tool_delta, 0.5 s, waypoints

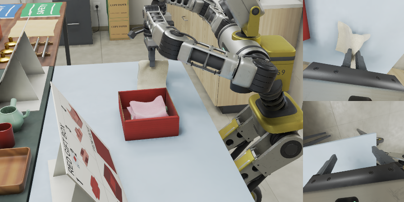R 30 627 1760, 1 100 0, 99 -1 16, 108. L -2 640 1515, 0 100 0, -17 0 99, 13. Base. Camera 739, 0 48 88, 100 1 0

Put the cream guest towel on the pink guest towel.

R500500500 L527457438501501500496 B500500500
